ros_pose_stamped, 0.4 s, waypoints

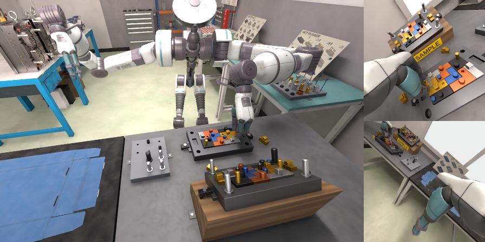R 480 -596 250, 1 0 -100, 90 44 1, 119, tips 21 -14 152, 30 130 154, 6 130 155. L 748 169 75, -1 -1 -100, -99 -13 1, 10, tips 21 -36 153, 23 -80 155, 8 -53 90. Base. Camera 1270 -65 573, -77 -1 -64, 0 100 -1
right_pose: {position: {x: 0.4799, y: -0.5963, z: 0.2497}, orientation: {x: 0.530, y: 0.848, z: 0.001, w: 0.005}}
right_gripper: {position: 0.1190}
right_thumb: {thumb_x: 0.0213, thumb_y: -0.0136, thumb_z: 0.1519}
right_index: {index_x: 0.0299, index_y: 0.1296, index_z: 0.1536}
right_middle: {middle_x: 0.0058, middle_y: 0.1303, middle_z: 0.1545}
left_pose: {position: {x: 0.7475, y: 0.1695, z: 0.0753}, orientation: {x: 0.751, y: -0.660, z: -0.002, w: 0.006}}
left_gripper: {position: 0.0100}
left_thumb: {thumb_x: 0.0211, thumb_y: -0.0365, thumb_z: 0.1529}
left_index: {index_x: 0.0234, index_y: -0.0802, index_z: 0.1548}
left_middle: {middle_x: 0.0084, middle_y: -0.0535, middle_z: 0.0900}
base: {forward: 0.0000, left: 0.0000, turn_left: 0.000}

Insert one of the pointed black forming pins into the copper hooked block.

right_pose: {position: {x: 0.4798, y: -0.5963, z: 0.2497}, orientation: {x: 0.530, y: 0.848, z: 0.001, w: 0.005}}
right_thumb: {thumb_x: 0.0212, thumb_y: -0.0135, thumb_z: 0.1519}
right_index: {index_x: 0.0300, index_y: 0.1295, index_z: 0.1536}
left_pose: {position: {x: 0.7491, y: 0.1472, z: 0.0972}, orientation: {x: 0.754, y: -0.656, z: -0.002, w: 0.006}}
left_gripper: {position: 0.0099}
left_thumb: {thumb_x: 0.0211, thumb_y: -0.0366, thumb_z: 0.1528}
left_index: {index_x: 0.0232, index_y: -0.0791, index_z: 0.1548}
left_middle: {middle_x: 0.0086, middle_y: -0.0536, middle_z: 0.0920}
base: {forward: 0.0000, left: 0.0001, turn_left: 0.000}
